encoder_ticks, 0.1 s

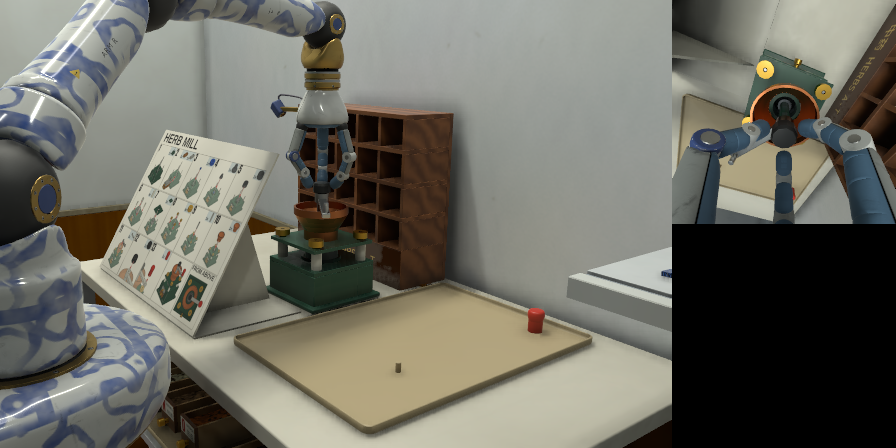R joints -42 46 -41 63 28 80 12, 589 205 1028, 0 -1 -100, 99 -11 0, 34, tips 0 -25 146, 22 13 147, -22 12 147. Torso joints 527. Base. Camera -52 -717 1219, 57 79 -23, 81 -59 1
1568,2568,1583,2767,2364,2964,2187,34,0,-25,146,22,13,147,-22,12,147,527,0,0,2048

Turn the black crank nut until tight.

1599,2548,1655,2771,2310,2946,1896,35,0,-25,146,21,13,147,-21,12,146,527,0,0,2048
